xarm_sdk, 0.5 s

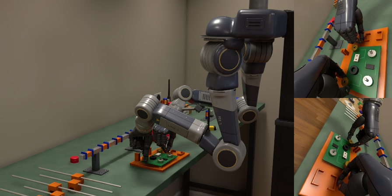R 363 -16 24, 1 1 -100, 23 97 1, 0, tips 15 39 121, 17 52 123, 6 43 73, -10 40 64, -21 40 58. L 377 133 39, 0 0 -100, -65 76 0, 7, tips 14 -32 124, 17 -63 126, 7 -44 69, -10 -41 63, -22 -41 56. Base. Camera -312 1389 533, 47 -86 -19, -88 -48 1
right.set_servo_cartesian([362.7, -16.0, 24.2, 179.5, 0.3, 166.8])
right.set_gripper_position(0)
right.move_thumb(15.0, 39.0, 121.5)
right.move_index(16.9, 52.4, 122.6)
right.move_middle(6.4, 43.3, 72.7)
right.move_ring(-9.7, 40.0, 64.5)
right.move_little(-21.3, 39.7, 58.3)
left.set_servo_cartesian([377.3, 133.1, 39.5, 179.8, -0.1, -139.8])
left.set_gripper_position(58)
left.move_thumb(13.8, -31.7, 123.8)
left.move_index(16.6, -62.9, 126.0)
left.move_middle(6.6, -43.6, 69.3)
left.move_ring(-9.8, -40.5, 62.6)
left.move_little(-21.7, -40.6, 56.0)
base.move(0.0, 0.0, 0.0)

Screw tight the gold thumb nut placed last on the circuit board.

right.set_servo_cartesian([362.9, -17.3, 10.4, 180.1, 0.1, 166.9])
right.set_gripper_position(40)
right.move_thumb(15.2, 33.1, 124.0)
right.move_index(15.1, 60.9, 125.4)
right.move_middle(6.3, 43.3, 72.8)
right.move_ring(-9.8, 40.4, 64.0)
right.move_little(-20.9, 39.7, 57.9)
left.set_servo_cartesian([378.4, 133.7, 38.6, 179.7, -0.2, -139.8])
left.set_gripper_position(0)
left.move_thumb(9.9, -50.6, 120.1)
left.move_index(21.4, -43.9, 120.3)
left.move_middle(6.6, -43.7, 69.3)
left.move_ring(-9.8, -39.5, 63.6)
left.move_little(-21.3, -40.6, 55.3)
base.move(0.0, -0.2, 0.0)
